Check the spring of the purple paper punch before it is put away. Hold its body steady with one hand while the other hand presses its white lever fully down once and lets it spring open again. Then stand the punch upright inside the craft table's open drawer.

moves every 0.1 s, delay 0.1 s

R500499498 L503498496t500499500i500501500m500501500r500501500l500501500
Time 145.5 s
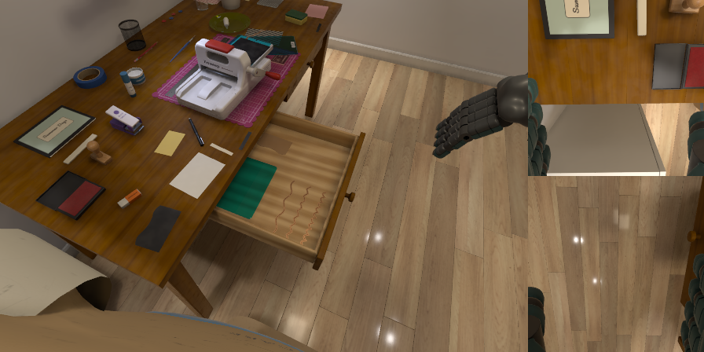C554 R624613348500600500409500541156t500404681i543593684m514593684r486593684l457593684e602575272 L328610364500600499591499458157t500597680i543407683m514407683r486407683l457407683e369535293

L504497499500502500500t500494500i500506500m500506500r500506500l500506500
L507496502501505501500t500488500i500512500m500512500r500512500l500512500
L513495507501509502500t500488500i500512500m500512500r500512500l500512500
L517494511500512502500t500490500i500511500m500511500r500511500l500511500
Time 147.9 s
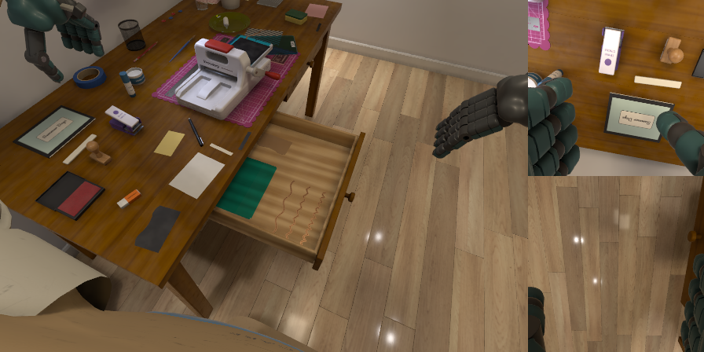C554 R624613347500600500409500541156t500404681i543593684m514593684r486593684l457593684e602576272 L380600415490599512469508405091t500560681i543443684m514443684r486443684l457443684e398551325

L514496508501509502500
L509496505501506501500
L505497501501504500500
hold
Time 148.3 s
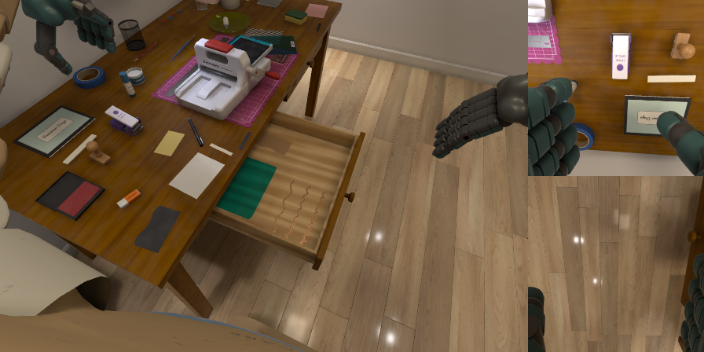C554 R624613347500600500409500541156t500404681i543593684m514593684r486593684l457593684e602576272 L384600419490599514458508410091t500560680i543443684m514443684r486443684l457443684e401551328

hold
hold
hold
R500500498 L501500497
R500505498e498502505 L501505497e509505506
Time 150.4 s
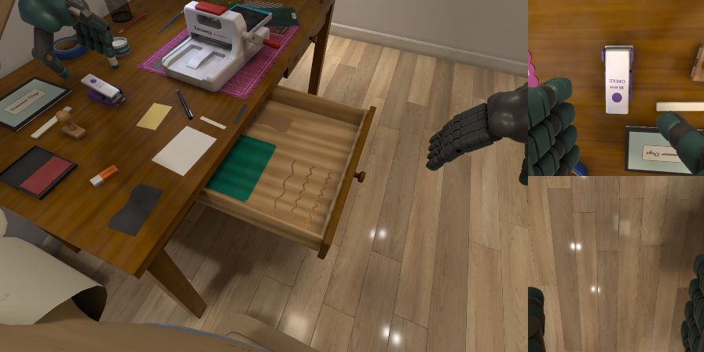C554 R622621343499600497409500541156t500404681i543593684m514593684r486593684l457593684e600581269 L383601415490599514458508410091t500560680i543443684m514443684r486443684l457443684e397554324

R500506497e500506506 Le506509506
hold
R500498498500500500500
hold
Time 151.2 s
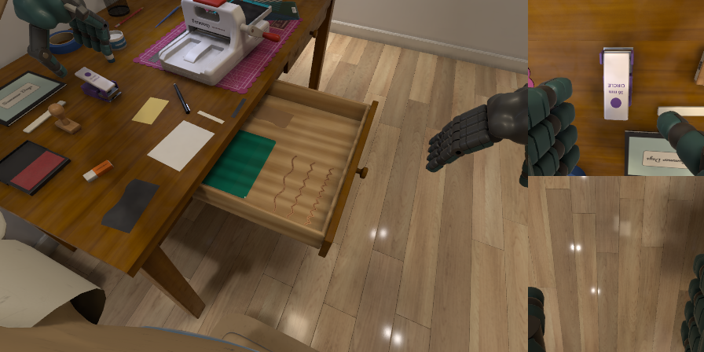C554 R622620343499600496409500541156t500404681i543593684m514593684r486593684l457593684e600580269 L382600415490598514458508410091t500560680i543444684m514444684r486444684l457444684e397552324

L501516502498500499500t500499500i500500499m500500499r500500499l500500499
L501521503497500499500t500490500i500503500m500503500r500503500l500503500
L501524501497500499500t500499500i500501500m500501500r500501500l500501500
L502524499498500499500t500490499i500505500m500505500r500505500l500505500
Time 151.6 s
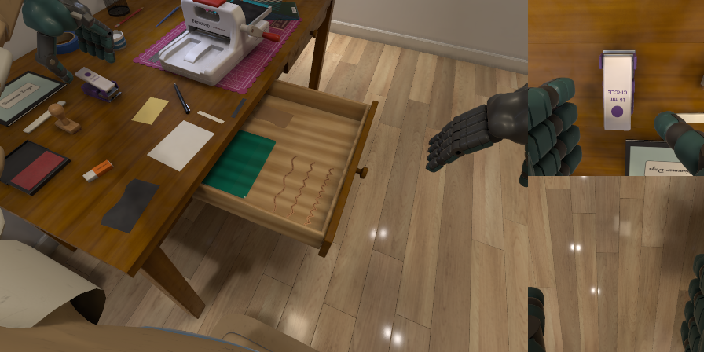C554 R622620343499600496409500541156t500404681i543593684m514593684r486593684l457593684e600580269 L383608417492599509458505409082t500554680i543447683m514447683r486447683l457447683e405552329

L501520498499500500500t500501500i500501500m500501500r500501500l500501500
L501516497
L501512496
L501507496
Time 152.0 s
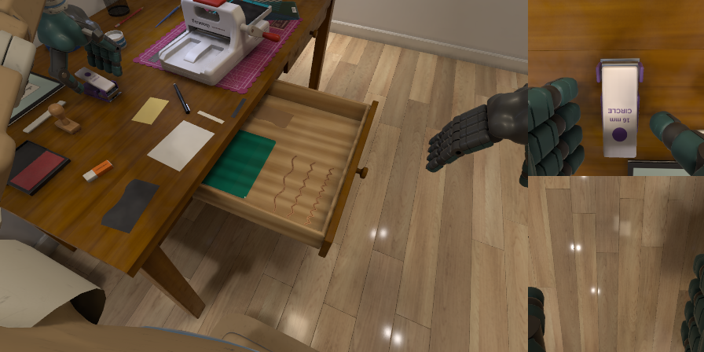C554 R622620343499600496409500541156t500404681i543593684m514593684r486593684l457593684e600580269 L383618417492599507458503409078t500553680i543449683m514449683r486449683l457449683e408553331

L502503496
hold
hold
hold
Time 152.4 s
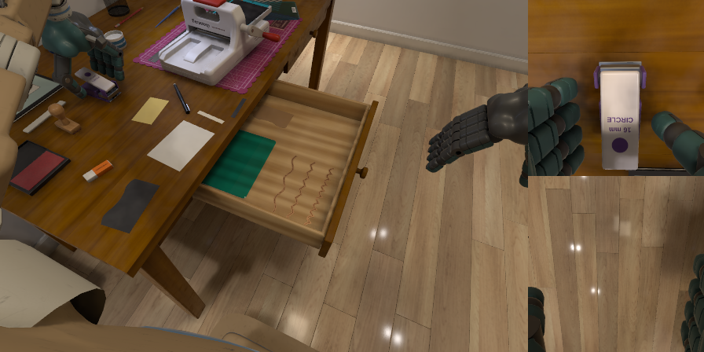C554 R622620343499600496409500541156t500404681i543593684m514593684r486593684l457593684e600580269 L383620417492599507458503409079t500554680i543449683m514449683r486449683l457449683e408554331

L501498496t500496500i500504500m500504500r500504500l500504500
L501500496t500490500i500510500m500510500r500510500l500510500
L502502496t500498500i500501500m500501500r500501500l500501500
L501502496t500489499i500504500m500504500r500504500l500504500
L501502496t500497500i500503500m500503500r500503500l500503500
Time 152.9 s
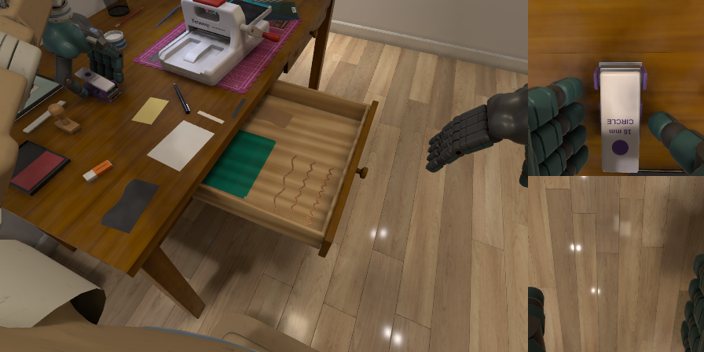C554 R622620343499600496409500541156t500404681i543593684m514593684r486593684l457593684e600580269 L383621417492599507458503409070t500549680i543454684m514454684r486454684l457454684e409554331

L502502495t500495500i500505500m500505500r500505500l500505500
L502503495t500496500i500505500m500505500r500505500l500505500
L501503496t500491499
L501502496t500499500i500501500m500501500r500501500l500501500
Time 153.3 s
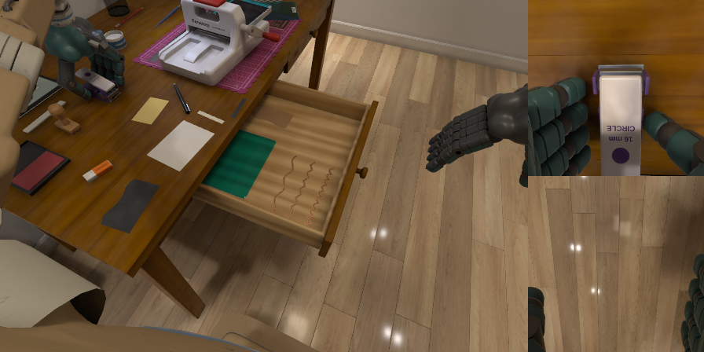C554 R622620343499600496409500541156t500404681i543593684m514593684r486593684l457593684e600580269 L383623417492599507458503409060t500544680i543459684m514459684r486459684l457459684e410554332

L502497495t500495500i500503500m500503500r500503500l500503500
Lt500501500i500501500m500501500r500501500l500501500
hold
hold
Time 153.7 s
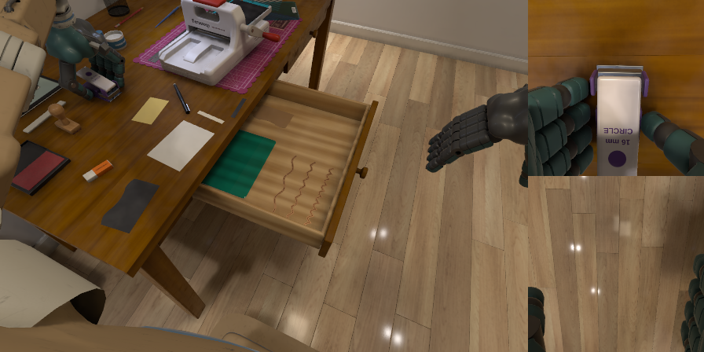C554 R622620343499600496409500541156t500404681i543593684m514593684r486593684l457593684e600580269 L383624417492599507458503409055t500542680i543461684m514461684r486461684l457461684e409555331

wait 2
Li500501500m500501500r500501500l500501500
Lt500496500i500505500m500505500r500505500l500505500
L501497495
Lt500496500i500505500m500505500r500505500l500505500
Lt500496500i500505500m500505500r500505500l500505500
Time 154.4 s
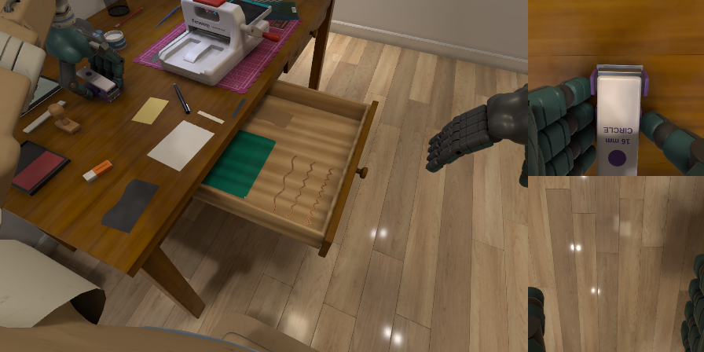C554 R622620343499600496409500541156t500404681i543593684m514593684r486593684l457593684e600580269 L383624417492599507458503409049t500540680i543465684m514465684r486465684l457465684e409555331

Lt500496500i500505500m500505500r500505500l500505500
Lt500501500i500505500m500505500r500501500l500505500
Li500505500m500505500r500499500l500505500
Li500506500m500500499l500506500
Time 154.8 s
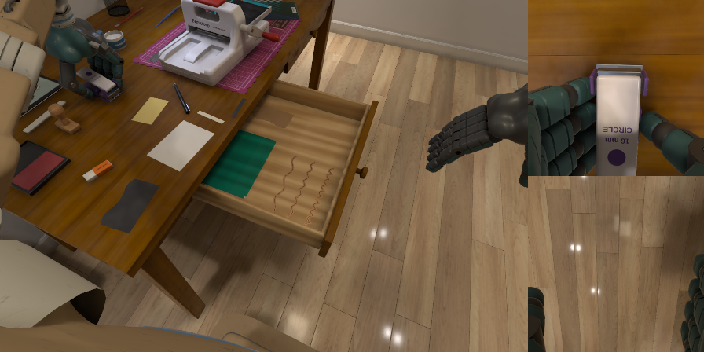C554 R622620343499600496409500541156t500404681i543593684m514593684r486593684l457593684e600580269 L383623417492599507458503409046t500540680i543469684m514469684r486469684l457469684e409555331

Lm500499500
Li500506500l500506500
hold
hold
Lt500500501
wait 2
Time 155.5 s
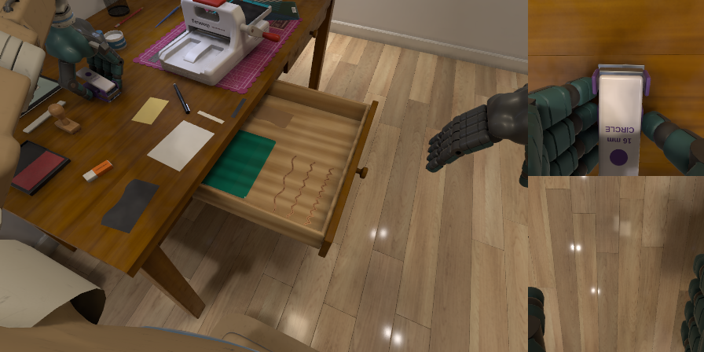C554 R622620343499600496409500541156t500404681i543593684m514593684r486593684l457593684e600580269 L383623417492599507458503409046t500542681i543470684m514470684r486470684l457470684e409555331

Lt500499500i500506500l500506500
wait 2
Lt500493498i500504499m500504499r500504499l500504499
Lt500480495i500509498m500509498r500509498l500509498
Lt500469490i500514496m500514496r500514496l500513496
Lt500468489i500514496m500514496r500514496l500514496
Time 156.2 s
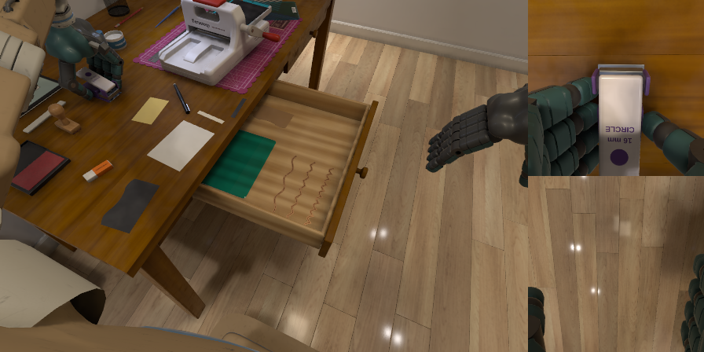C554 R622620343499600496409500541156t500404681i543593684m514593684r486593684l457593684e600580269 L383623417492599507458503409042t500540680i543472684m514471684r486471684l457472684e409555331

Lt500468489i500515495m500515495r500515495l500515495
hold
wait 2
L501496495
Rt500506500i500494500m500494500r500494500l500494500 L503493496500502500500
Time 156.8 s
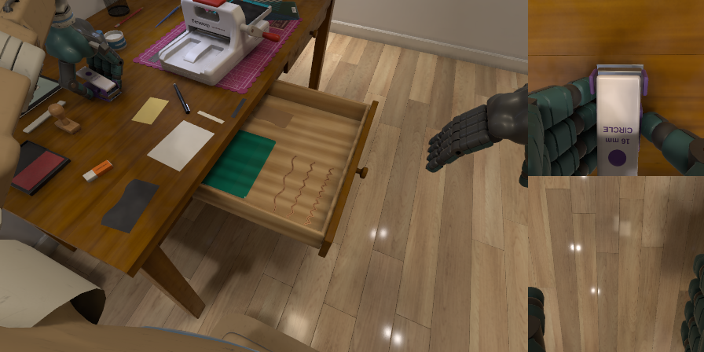C554 R622620343499600496409500541156t500404681i543593684m514593684r486593684l457593684e600580269 L383623417492599507458503409041t500538680i543472684m514472684r486472684l457472684e409555331

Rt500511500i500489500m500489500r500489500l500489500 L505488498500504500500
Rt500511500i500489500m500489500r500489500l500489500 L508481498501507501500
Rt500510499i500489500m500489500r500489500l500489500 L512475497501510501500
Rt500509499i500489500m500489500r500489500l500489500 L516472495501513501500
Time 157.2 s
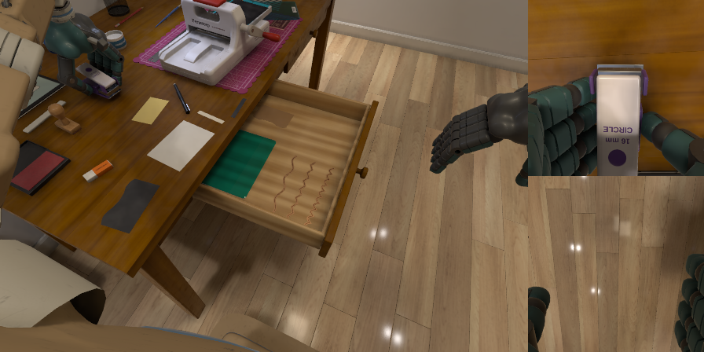C554 R622620342499600496409500541142t500414681i543582684m514582684r486582684l457582684e600580268 L385619418492599508450503413041t500538680i543472684m514472684r486472684l457472684e407555330

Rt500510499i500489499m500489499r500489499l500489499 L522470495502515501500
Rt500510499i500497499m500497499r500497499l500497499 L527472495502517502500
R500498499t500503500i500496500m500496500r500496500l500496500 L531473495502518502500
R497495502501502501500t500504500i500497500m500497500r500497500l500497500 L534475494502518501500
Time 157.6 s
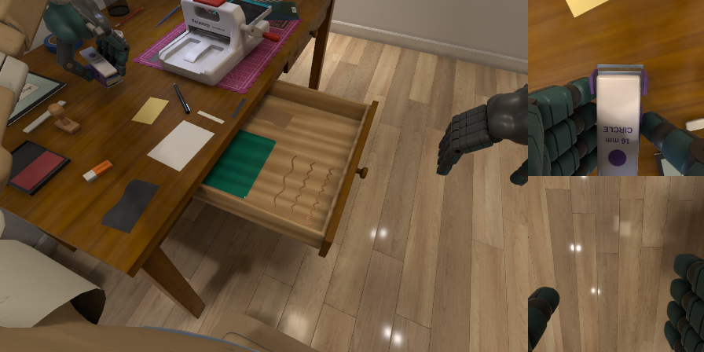C554 R622620343499600496409500541121t500425681i543572683m514572683r486572683l457572683e600580269 L395607417492599513431504428041t500538680i543472684m514472684r486472684l457472684e402558326

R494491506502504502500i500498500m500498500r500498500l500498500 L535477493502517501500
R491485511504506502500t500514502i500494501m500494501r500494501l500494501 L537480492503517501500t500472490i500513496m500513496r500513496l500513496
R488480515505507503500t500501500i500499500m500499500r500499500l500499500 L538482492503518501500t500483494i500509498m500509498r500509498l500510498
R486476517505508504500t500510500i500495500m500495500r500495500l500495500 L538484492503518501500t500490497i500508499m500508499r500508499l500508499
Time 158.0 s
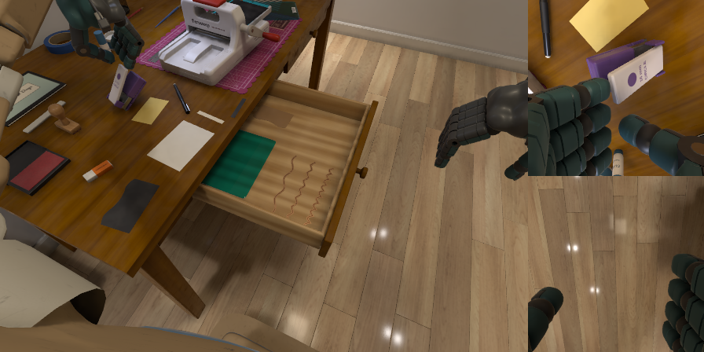C554 R619616347496600500412496548111t500430681i543568684m514568684r486568684l457568684e600577271 L410598415493598519414504449000t500511671i543486679m514486679r486486679l457486679e400560324

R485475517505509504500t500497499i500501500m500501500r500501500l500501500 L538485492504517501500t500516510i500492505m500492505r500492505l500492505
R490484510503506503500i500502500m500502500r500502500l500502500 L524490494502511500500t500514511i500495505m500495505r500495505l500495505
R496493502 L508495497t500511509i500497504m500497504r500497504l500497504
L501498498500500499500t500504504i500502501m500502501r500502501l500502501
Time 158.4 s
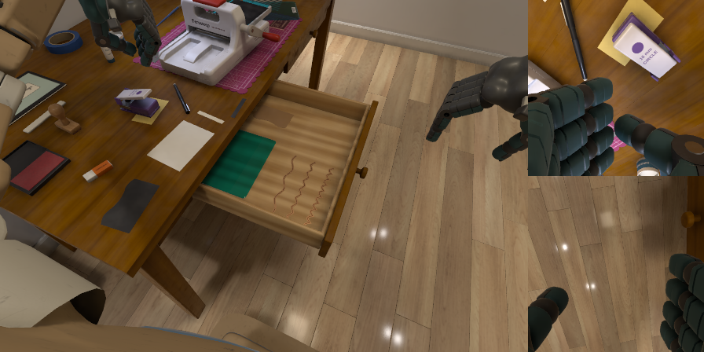C554 R613608353491599506418490556111t500430681i543568684m514568684r486568684l457568684e599573274 L423594413496597524406504467008t500517678i543484683m514484683r486484683l457484683e401561324

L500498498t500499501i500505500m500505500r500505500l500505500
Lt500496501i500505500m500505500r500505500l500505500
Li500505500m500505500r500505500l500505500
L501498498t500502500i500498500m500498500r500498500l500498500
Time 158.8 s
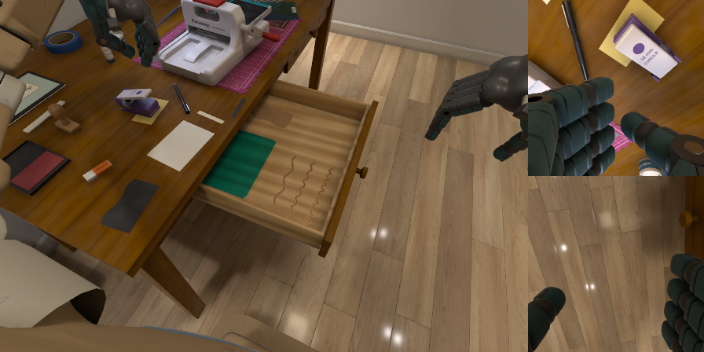C554 R613608353491599506418489556114t500429681i543568684m514568684r486568684l457568684e599573274 L423594413496597524406505467003t500518680i543489684m514489684r486489684l457489684e400561324

Lt500519501i500492499m500492499r500492499l500492499
Lt500522502i500490500m500490500r500490500l500490500
Lt500522502i500489501m500489501r500489501l500489501
Lt500523501i500487502m500487502r500487502l500487502
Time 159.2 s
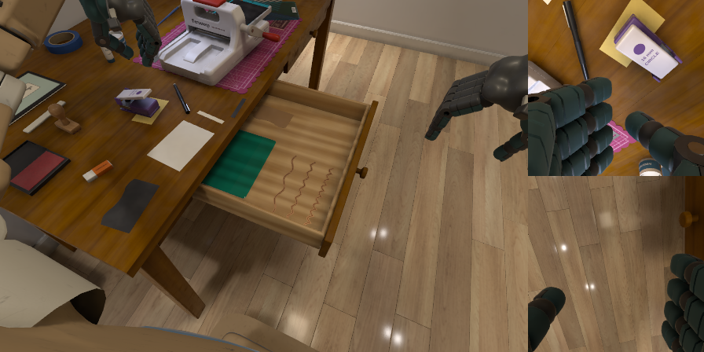C554 R613608353491599506418489556114t500429681i543568684m514568684r486568684l457568684e599573274 L423594413496597524406505467023t500531682i543482683m514482683r486482683l457482683e400561324

Lt500522499i500487501m500487501r500487501l500487501
Lt500521498i500487501m500487501r500487501l500487501
Li500487500m500487500r500487500l500487500
Li500487500m500487500r500487500l500487500
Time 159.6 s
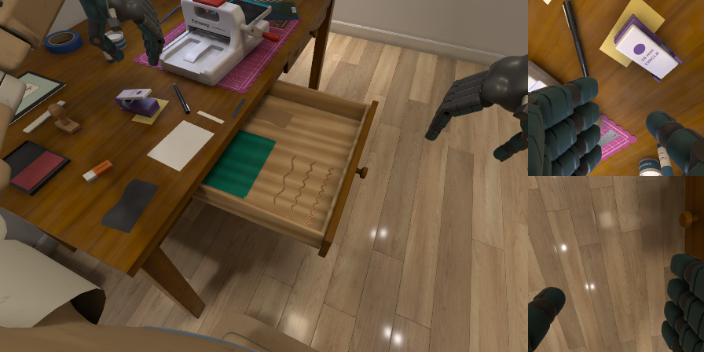C554 R613608353491599506418489556114t500429681i543568684m514568684r486568684l457568684e599573274 L423594413496597524406505467060t500553682i543467685m514467685r486467685l457467685e400561324

Li500487500m500487500r500487500l500487500
Li500486499m500486499r500486499l500486499
Li500487499m500487499r500487499l500487499
Li500490499m500490499r500490499l500490499
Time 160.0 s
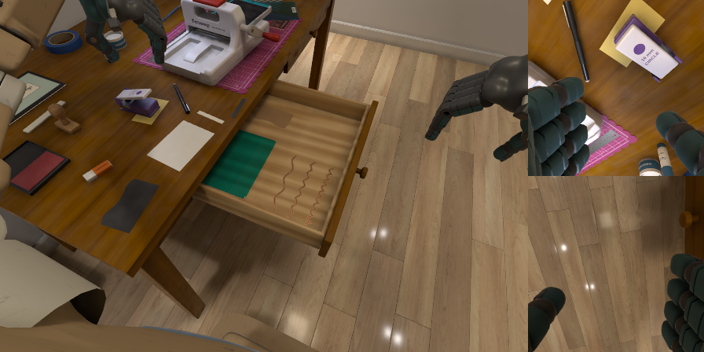C554 R613608353491599506418489556114t500429681i543568684m514568684r486568684l457568684e599573274 L423594413496597524406505467083t500559681i543451685m514451685r486451685l457451685e400561324

hold
hold
L500497497
L500496496
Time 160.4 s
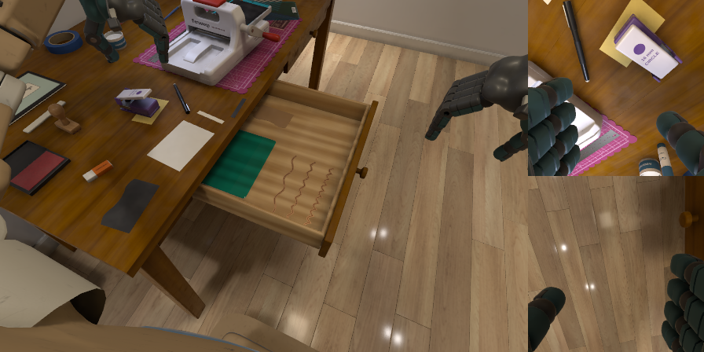C554 R613608353491599506418489556114t500429681i543568684m514568684r486568684l457568684e599573274 L423594413496597524406505467090t500560681i543444684m514444684r486444684l457444684e400561324

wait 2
L500498498
hold
Lt500501500i500499500m500499500r500499500l500499500
L500498497500498500500
L500499495499495499500
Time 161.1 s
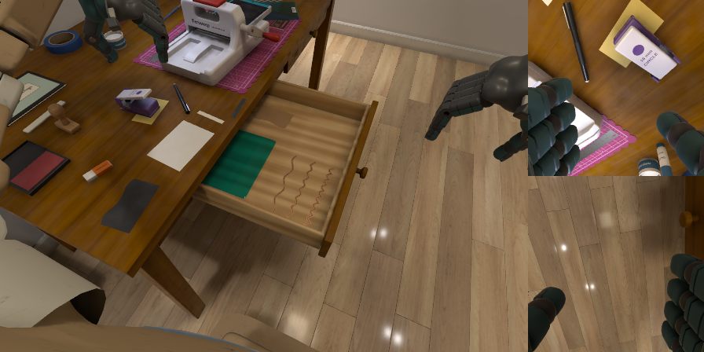C554 R613608353491599506418489556114t500429681i543568684m514568684r486568684l457568684e599573274 L423593412496597524406505467091t500560681i543443684m514443684r486443684l457443684e400561324

L500501492499491499500
L500503490499487498500
L499504488498484498500
L499503487498483498500
